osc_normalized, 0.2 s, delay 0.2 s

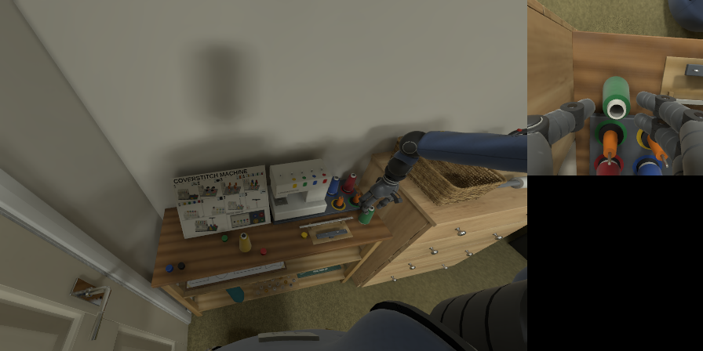R 556 -640 116, 0 0 -100, 2 100 0, 52, tips 0 -38 176, 15 37 178, -15 37 178. Base. Camera 133 -28 883, 69 -15 -71, -22 -98 -1

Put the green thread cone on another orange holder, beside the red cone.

[0.002, 0.000, -0.045, 0.000, 0.000, 0.000, 0.32, 0.000, 0.000, 0.000, 0.000, 0.000, 0.000, 0.000, 0.000, 0.000, 0.000, 0.000, 0.000]
